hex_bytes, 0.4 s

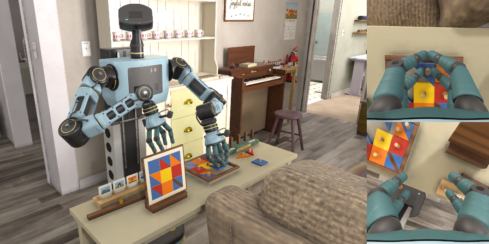R -82 473 1134, 33 93 -15, -43 0 -90, 69, tips 19 -43 131, 19 43 131, -19 43 131, -19 -43 131. L 155 556 1146, 28 91 -31, -74 0 -67, 0, tips 19 6 130, 19 -7 130, -19 -12 131, -19 12 131. Base. Camera 1407, 0 31 95, 100 0 0

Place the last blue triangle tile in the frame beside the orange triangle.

8008008008008008006148008008008008008008008008008008008007BA80D8B180A7E6805FFB800800800800800800800800800800800800800800800
